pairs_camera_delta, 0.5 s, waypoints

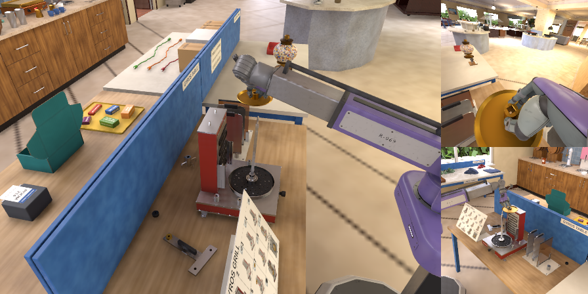R 140 -210 1204, -19 43 88, 92 -23 31, 23, tips 15 27 122, 24 65 123, 6 64 123, -8 28 65, -17 31 57. Base. Camera 1021, -1 -81 -59

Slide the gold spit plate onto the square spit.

position x=+1 y=+55 z=-62 rotation rx=+0.0 ry=+0.1 rz=-0.1 grip=-15 thumb thumb_x=+3 thumb_y=+21 thumb_z=-7 index index_x=-2 index_y=-13 index_z=-3 middle middle_x=+0 middle_y=-9 middle_z=-4 ring ring_x=+0 ring_y=+0 ring_z=-2 little little_x=+1 little_y=+0 little_z=+1 | base forward=+1 left=+0 turn_left=+0.0
